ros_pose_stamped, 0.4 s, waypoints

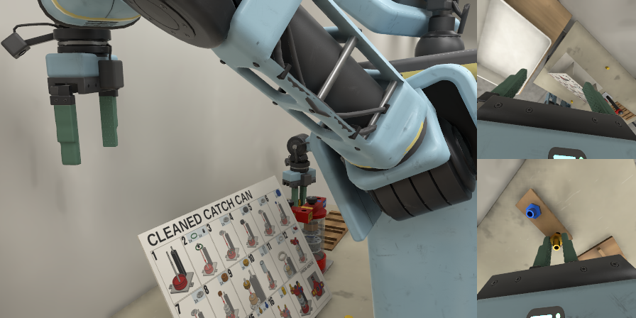R 461 -571 43, 0 0 -100, -47 -88 0, 21. L 402 356 411, 0 0 -100, 40 -92 0, 110. Base. Camera -50 755 515, 48 -85 -21, -87 -49 -2
right_pose: {position: {x: 0.4615, y: -0.5711, z: 0.0428}, orientation: {x: 0.970, y: -0.242, z: 0.001, w: 0.000}}
right_gripper: {position: 0.0210}
left_pose: {position: {x: 0.4023, y: 0.3560, z: 0.4108}, orientation: {x: -0.979, y: -0.202, z: -0.001, w: 0.001}}
left_gripper: {position: 0.1100}
base: {forward: 0.0000, left: 0.0000, turn_left: 0.000}

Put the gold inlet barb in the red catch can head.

right_pose: {position: {x: 0.4559, y: -0.5216, z: 0.0817}, orientation: {x: 0.996, y: 0.086, z: 0.000, w: 0.000}}
right_gripper: {position: 0.0148}
left_pose: {position: {x: 0.4018, y: 0.3558, z: 0.4104}, orientation: {x: -0.979, y: -0.202, z: -0.001, w: 0.000}}
base: {forward: 0.0001, left: 0.0001, turn_left: 0.000}
